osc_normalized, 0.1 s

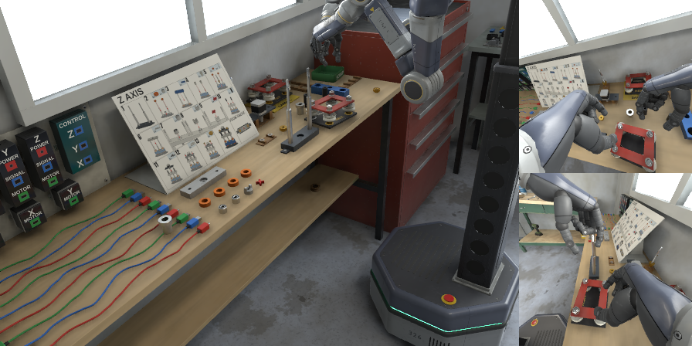R 458 54 190, -49 19 -85, 36 93 0, 24, tips 15 20 125, 15 74 125, 6 44 74, -10 40 66, -22 39 59. L 420 151 250, 15 -28 -95, -88 -48 0, 25, tips 15 -19 124, 15 -75 125, 6 -43 74, -10 -40 66, -21 -39 59. Base. Camera -336 1414 698, 56 -65 -51, -79 -61 -8

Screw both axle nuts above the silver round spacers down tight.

done
